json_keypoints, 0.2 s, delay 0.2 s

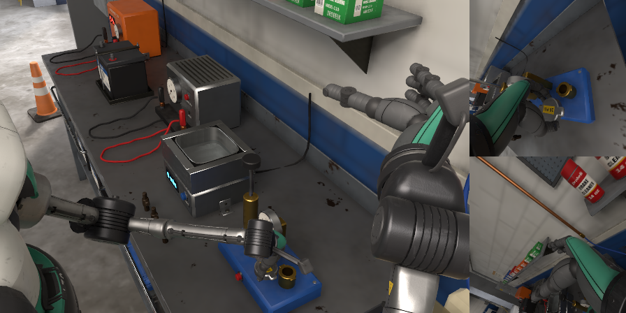R 484 -164 1598, 10 99 6, 100 -9 -1, 96, tips 15 -12 123, 21 106 124, 4 106 125, -13 107 122, -28 104 102. L 523 99 1010, -12 17 -98, -84 -54 1, 47, tips 16 -15 125, 23 -77 126, 7 -77 126, -10 -43 56, -22 -42 51. Camera 121 -490 1814, 39 72 -57, 88 -48 -1
{"right": {"points": [472.7, -283.3, 1591.0, 426.4, -158.5, 1598.5, 541.9, -169.5, 1597.1], "thumb": [14.9, -12.0, 123.1], "index": [21.1, 105.6, 124.2], "middle": [3.9, 106.3, 125.3], "ring": [-12.5, 106.7, 121.6], "little": [-28.1, 104.4, 102.2]}, "left": {"points": [537.1, 79.3, 1127.4, 495.0, 81.4, 1010.1, 551.4, 117.5, 1009.7], "thumb": [15.6, -14.7, 124.6], "index": [23.5, -76.7, 125.5], "middle": [6.9, -76.5, 125.5], "ring": [-10.0, -42.9, 55.6], "little": [-21.9, -41.7, 50.6]}}

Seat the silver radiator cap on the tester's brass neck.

{"right": {"points": [472.7, -283.3, 1591.0, 426.3, -158.5, 1598.5, 541.8, -169.5, 1597.2]}, "left": {"points": [582.5, 63.7, 1125.0, 547.9, 69.4, 1007.3, 592.1, 97.0, 1007.2], "thumb": [18.3, -50.4, 114.4], "index": [22.3, -59.0, 121.8], "middle": [6.0, -55.9, 119.3], "ring": [-10.2, -43.2, 55.4], "little": [-21.3, -40.9, 51.1]}}
